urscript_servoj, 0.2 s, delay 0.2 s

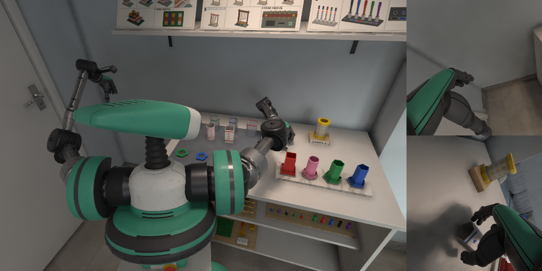R joints 110 45 -106 44 65 -103 85, 578 -542 28, -37 4 -93, -10 -99 0, 65, tips 15 7 124, 24 87 126, 7 87 125, -10 40 66, -21 39 60. L joints 105 43 -42 73 58 -97 16, 669 328 287, 0 0 -100, -100 0 0, 96, tips 15 12 123, 21 -106 124, 4 -106 125, -13 -107 122, -28 -104 102. Torso joints 117. Base. Camera -380 -150 784, 81 2 -59, -1 -100 -5
servoj([1.9224, 0.7791, -1.8576, 0.7717, 1.1417, -1.7993, 1.4912]) # right
rq_move(81) # right
set_thumb([0.015, 0.007, 0.124]) # right
set_index([0.024, 0.087, 0.126]) # right
set_middle([0.007, 0.087, 0.125]) # right
set_ring([-0.010, 0.040, 0.066]) # right
set_little([-0.021, 0.039, 0.060]) # right
servoj([1.8314, 0.7566, -0.7399, 1.2738, 1.0166, -1.6976, 0.2722]) # left
rq_move(0) # left
set_thumb([0.015, 0.012, 0.123]) # left
set_index([0.021, -0.106, 0.124]) # left
set_middle([0.004, -0.106, 0.125]) # left
set_ring([-0.013, -0.107, 0.122]) # left
set_little([-0.028, -0.104, 0.102]) # left
set_torso([0.117])
set_base([0.000, 0.000, 0.0000])

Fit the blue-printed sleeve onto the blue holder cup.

servoj([1.9225, 0.7786, -1.8577, 0.7708, 1.1418, -1.7991, 1.4907]) # right
rq_move(120) # right
set_thumb([0.015, 0.016, 0.124]) # right
set_index([0.024, 0.080, 0.126]) # right
set_middle([0.007, 0.079, 0.125]) # right
set_ring([-0.010, 0.040, 0.067]) # right
set_little([-0.021, 0.039, 0.059]) # right
set_base([0.000, 0.000, 0.0001])
